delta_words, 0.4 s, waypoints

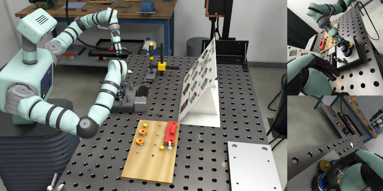R -164 721 1124, 0 100 -2, -10 2 100, 17, tips 10 25 104, 18 54 105, 4 54 105. L -182 622 1381, 0 100 0, -37 0 93, 35, tips 13 -16 104, 18 -63 105, 3 -63 105. Camera 814, -3 55 83, 100 5 0

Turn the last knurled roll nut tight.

R up 1 cw 49 close 15t507520493i498487496m500493497 L away 1 open 1t500500500i500500499m500500500
